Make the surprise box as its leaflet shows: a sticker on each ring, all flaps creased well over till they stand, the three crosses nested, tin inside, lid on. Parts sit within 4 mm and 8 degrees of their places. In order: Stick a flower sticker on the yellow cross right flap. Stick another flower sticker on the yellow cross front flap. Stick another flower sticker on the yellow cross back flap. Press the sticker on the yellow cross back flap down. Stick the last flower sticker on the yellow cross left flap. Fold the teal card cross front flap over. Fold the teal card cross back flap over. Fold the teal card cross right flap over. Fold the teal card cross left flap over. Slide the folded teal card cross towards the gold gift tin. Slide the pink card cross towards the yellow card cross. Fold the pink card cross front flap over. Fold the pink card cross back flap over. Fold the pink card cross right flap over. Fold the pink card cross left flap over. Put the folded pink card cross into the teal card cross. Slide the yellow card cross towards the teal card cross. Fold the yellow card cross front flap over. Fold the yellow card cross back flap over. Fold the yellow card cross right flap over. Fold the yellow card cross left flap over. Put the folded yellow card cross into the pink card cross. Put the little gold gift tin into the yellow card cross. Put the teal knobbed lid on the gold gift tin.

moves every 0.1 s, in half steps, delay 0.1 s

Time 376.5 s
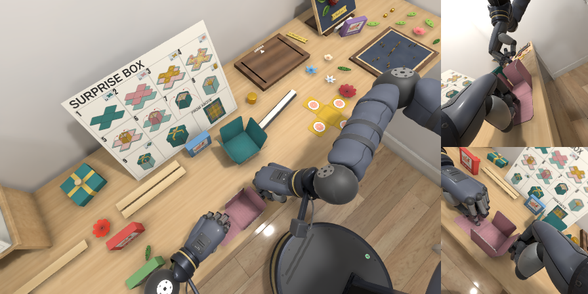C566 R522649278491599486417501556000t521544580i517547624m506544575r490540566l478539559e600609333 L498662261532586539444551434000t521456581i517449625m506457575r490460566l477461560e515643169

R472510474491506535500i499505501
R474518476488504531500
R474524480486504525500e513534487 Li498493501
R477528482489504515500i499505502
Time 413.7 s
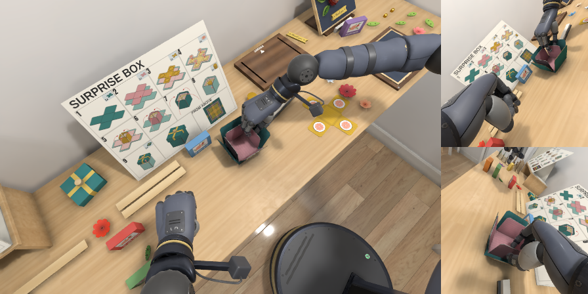C566 R519647328488599493410486458004t515533624i516561626m507543574r490540565l479539559e624593345 L480626267497598520515520403000t521455581i517452625m506457575r490460566l477461560e501627170

R504464502
R504462502
R502468502
hold
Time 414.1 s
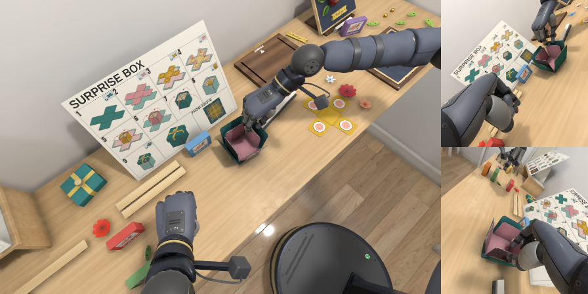C566 R520640328488599493410486458004t515533624i516561626m507543574r490540566l479539560e625591346 L480626267497598520514520403000t521455581i517452625m506457575r490460566l477461560e501627170

R500498500
R500500500
hold
B500500496
B500500486
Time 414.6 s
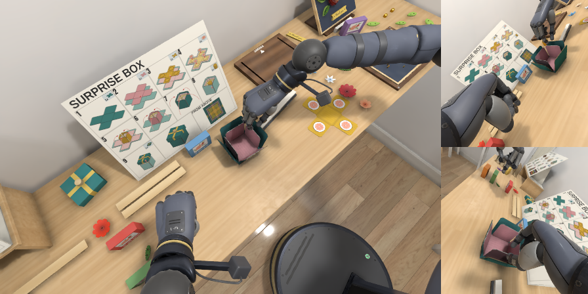C566 R520638328488599493410486458004t515533624i516561626m507543574r490540566l479539560e625590346 L480626267497598520515520403000t521456581i517452625m506457575r490460566l477461560e501627170

B499500470
R504500504 L502500504 B498500455
B498500444
L504498504 B498500436
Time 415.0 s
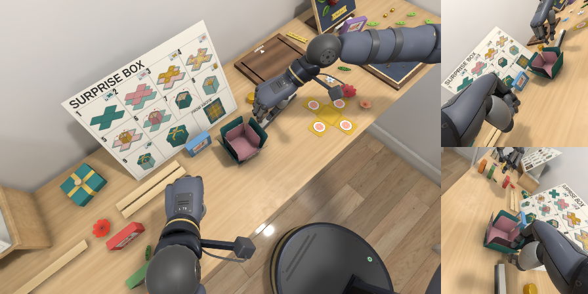C566 R530638335488599494407486466004t515533624i516561626m507543574r490540566l479539560e637590344 L485627278499598521506521402000t521455581i517452625m506457575r490460566l477461560e499627180

R502500500 B498500432
B498500431
B499500434
B499500440
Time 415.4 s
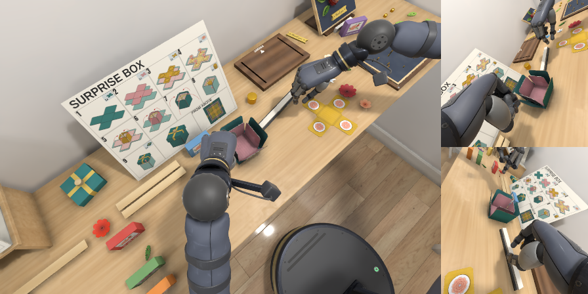C566 R560638350486599496402486486004t515533624i516561626m507543574r490540566l479539560e666590336 L504627304503598520486520403000t521456581i517452625m506457575r490460566l477461560e496627204

B499500450
B499500463
R496498498 L498500496 B499500477
hold
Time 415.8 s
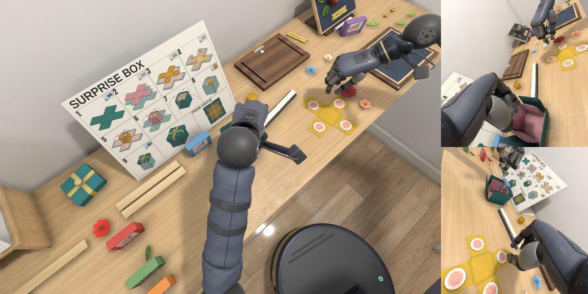C566 R583638357486599498401486501004t515533624i516561626m507543574r490540566l479539560e686590327 L521626320506598519471520406000t521455581i517452625m506457575r490460566l477461560e497627223

R496500498 L496500496
hold
R498500500
hold
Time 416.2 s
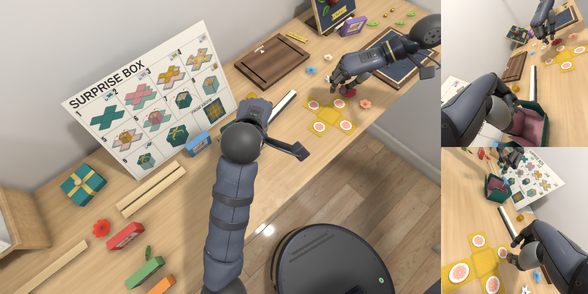C566 R585638357486599499401486503004t515533624i516561626m507543574r490540566l479539560e687590326 L522627321507598519470520407000t521455581i517452625m506457575r490460566l477461560e498627224

hold
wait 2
Rt506502500i499506501m500500502
Rt530515496i498530500m499503518r500499508l500500502
Rt546532483i504558490m496535547r498511537l499501518
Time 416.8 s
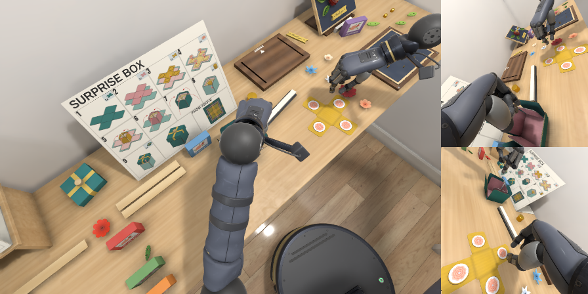C566 R585638357486599499401486503004t516533624i515562626m507543575r490540566l479539560e687590326 L522626321507598519470520407000t521455581i517452625m506457575r490460566l477461560e498627224

Rt542547467i506563479m496588539r493555553l491525541
Rt516552458i508545477m499599507r493598524l481569532
Rt496540466i508522484m502566483r495586495l480580503
Rt489520484l490547490
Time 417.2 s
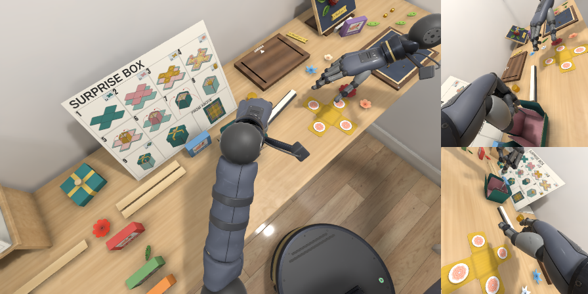C566 R585638357486599499401486503032t570582592i520631609m502625623r484595621l470568603e687590326 L522626321507598519470520407000t521455581i517452625m506457575r490460566l477461560e498627224

Ri502500500m501507494r500513489l500510494
Rt497492507i494477517m499479512r500495504l501499500
Rt492478512i490444526m499426513r502449518l502481509
Rt482464510i493427519m501402478r506409496l511441503
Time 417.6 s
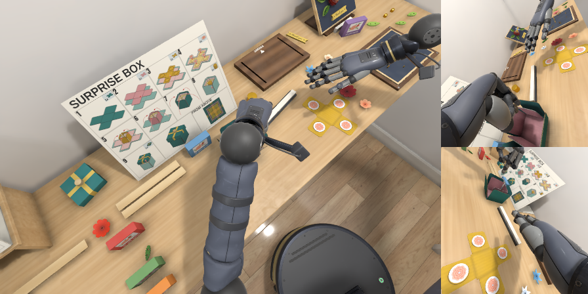C566 R585638357486599499401486503023t558600578i523633608m504643612r483639603l460614594e687590326 L522626321507598519470520407000t521455581i517452625m506457575r490460566l477461560e498627224

Rt470457499i499434504m503430455r507416457l516429475
Rt473464493i501463497m502472462r503457449l512451459
Rt484480494i501486497m501495486l508485469
Rt493493498m500498493
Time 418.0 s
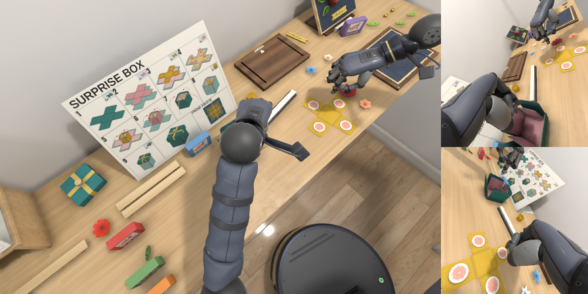C566 R585638357486599499401486503000t530554585i517553626m506545582r490540576l475540574e687590326 L522626321507598519470520407000t521455581i517452625m506457575r490460566l477461560e498627224

Rt498498499i501497499m500500494r500500497l501500495
Rt498498499i500499500m500500496l500500496 Le487486493
Le469464484
Rt499500498i499500500 Le460450479
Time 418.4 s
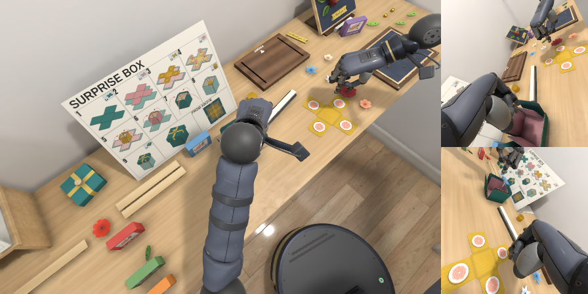C566 R585638357486599499401486503000t523544582i518548625m506544575r490540567l478538561e687590326 L522626321507598519470520407000t521455581i517452625m506457575r490460566l477461560e496626224

Rt498500498 Le460444481
Ri500499500 Le465446483
Le471448484
Le475448486
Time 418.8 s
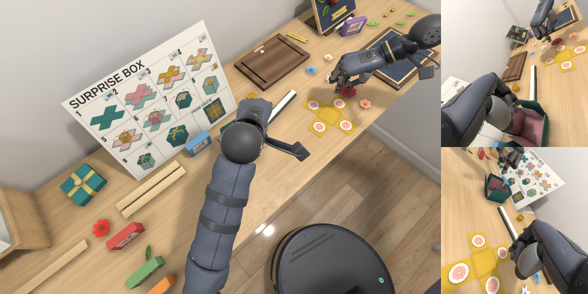C566 R585638357486599499401486503000t521544580i517548625m506544574r490540566l478538560e687590326 L522627321506598519470520407000t521455581i517452625m506457575r490460566l477461560e488614219

Le477444490
Le479444491
L500498500e483450491
Le492472497
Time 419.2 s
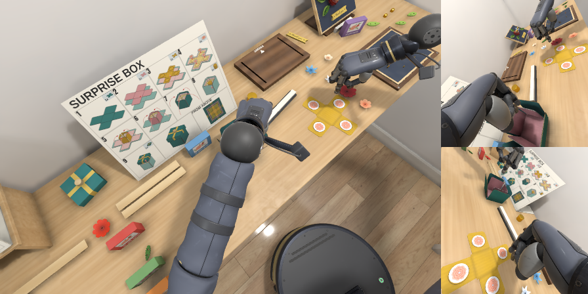C566 R585638357486599499401486503000t521544580i517548624m506544575r490540566l478538560e687590326 L522627321506598519470520407000t521455581i517452625m506457575r490460566l477461560e483602217

hold
hold
hold
R512510499500490504500 L535516517502510498500
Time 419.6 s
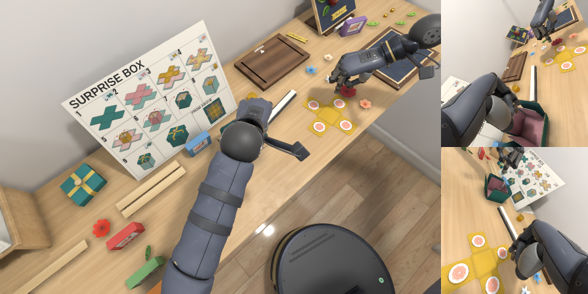C566 R585638357486599499401486503000t521544580i517548624m506544575r490540566l478538560e687590326 L522626321507598519470520407000t521455581i517452625m506457575r490460566l477461560e482599216

R524520498499482508500 L573534535506522498500
R528526502497480510500 L587540542506524498500
R528526502497478510500 L585538542506524496500
R526526498499478510500 L583538538506524496500
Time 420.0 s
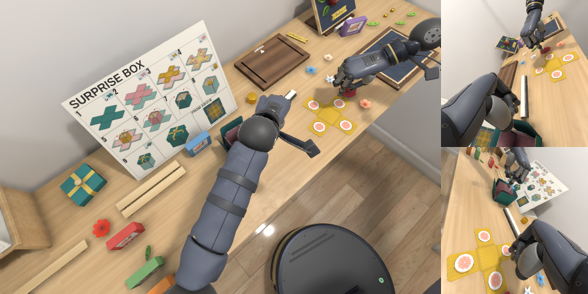C566 R589642357480598495403480490000t521544580i517548624m506544575r490540566l478538560e689594324 L537633328512597521457524413000t521455581i517452625m506457575r490460566l477461560e486604225

R524524496499478510500 L583538538508524495500
R526524498499478510500 L583538538508524495500e540524553
R524528500499478510500 L583538540506524496500
R520530501499478508500 L583536540506524496500
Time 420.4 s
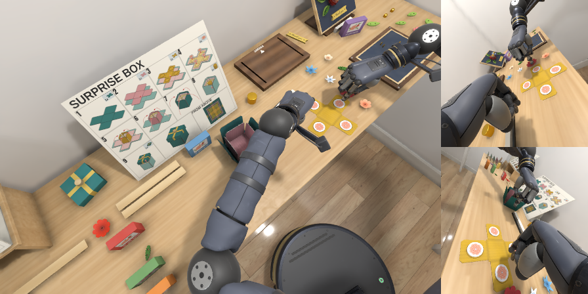C566 R595648357474596491407472474000t521544580i517548624m506544574r490540566l478538560e691600323 L556642337519596523442530424000t521455581i517452625m506457575r490460566l477461560e494610237

R518530501499478508500 L581540538508524495500
R514530501499478510500 L571554533508524497500
R512530499499480508500 L556562526506522498500
R508518499498488504500 L531542516504514498500
